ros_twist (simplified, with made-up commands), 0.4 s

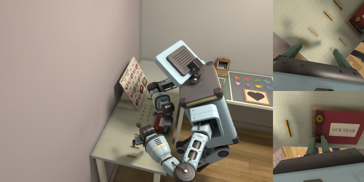R 259 49 45, 1 0 -100, 13 -99 0, 18. L 407 259 113, 14 -32 -94, -92 -38 -1, 106. Base. Camera 332 1130 1222, 10 -78 -61, -99 -13 0

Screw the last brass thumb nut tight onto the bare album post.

right_twist: {linear: {x: 0.000, y: -0.001, z: 0.000}, angular: {x: 0.00, y: 0.00, z: -1.96}}
right_gripper: {position: 0.012}
left_twist: {linear: {x: 0.000, y: 0.000, z: 0.000}, angular: {x: 0.00, y: 0.00, z: 0.00}}
left_gripper: {position: 0.106}
cmd_vel: {linear: {x: 0.000, y: 0.000}, angular: {z: 0.000}}
